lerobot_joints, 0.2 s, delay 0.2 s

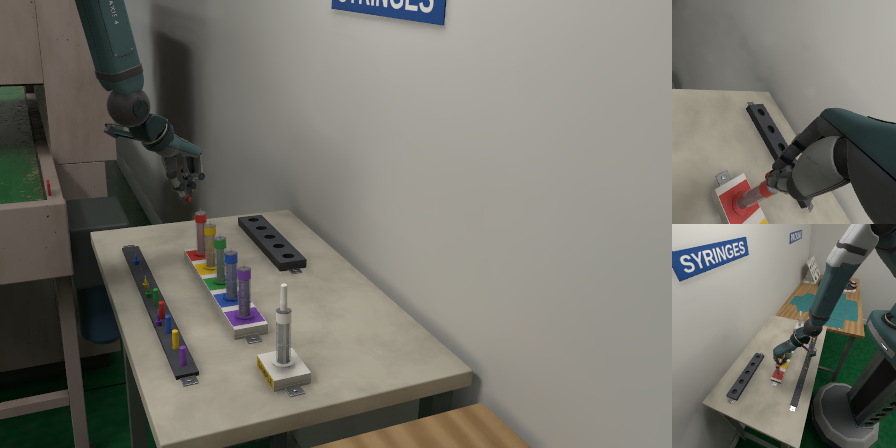R joints -8 41 126 -29 -1, 554 81 159, 9 0 -100, 98 15 9, 0, tips 15 40 124, 17 56 126, 6 44 70. Torso joints 799. Base. Camera -145 -1120 597, 64 69 -34, 74 -67 3
{"j1.pos": -7.6, "j2.pos": 41.1, "j3.pos": 125.8, "j4.pos": -29.3, "j5.pos": -1.0, "grip.pos": 0, "thumb_x.pos": 14.9, "thumb_y.pos": 39.6, "thumb_z.pos": 124.1, "index_x.pos": 16.6, "index_y.pos": 56.2, "index_z.pos": 125.5, "middle_x.pos": 6.1, "middle_y.pos": 44.0, "middle_z.pos": 69.6, "t1.pos": 798.5, "forward.pos": 0.0, "left.pos": 0.0, "turn_left.pos": 0.0}

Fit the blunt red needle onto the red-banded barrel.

{"j1.pos": -5.1, "j2.pos": 43.2, "j3.pos": 123.3, "j4.pos": -29.5, "j5.pos": -1.6, "grip.pos": 0, "thumb_x.pos": 15.4, "thumb_y.pos": 42.2, "thumb_z.pos": 123.5, "index_x.pos": 16.3, "index_y.pos": 53.0, "index_z.pos": 125.4, "middle_x.pos": 6.0, "middle_y.pos": 43.9, "middle_z.pos": 70.1, "t1.pos": 798.6, "forward.pos": 0.0, "left.pos": 0.0, "turn_left.pos": 0.0}
